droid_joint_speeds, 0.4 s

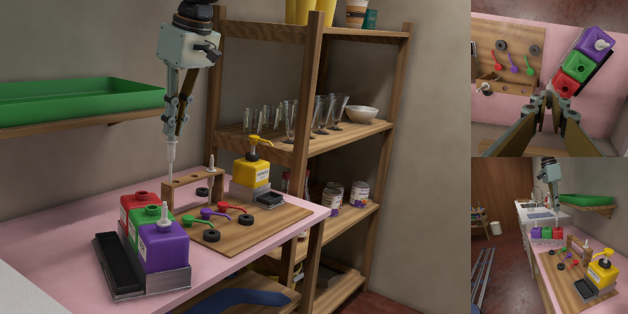R joints -4 40 88 -2 40 6, 948 57 317, 21 -1 -98, 0 100 -1, 11. Torso joints 206. Base. Camera 158 827 580, 58 -76 -29, -78 -62 7

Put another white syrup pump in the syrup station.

[-0.24, -0.08, 0.17, -0.08, -0.08, 0.30, 1.00, 0.000, 0.000, 0.000, 0.000]
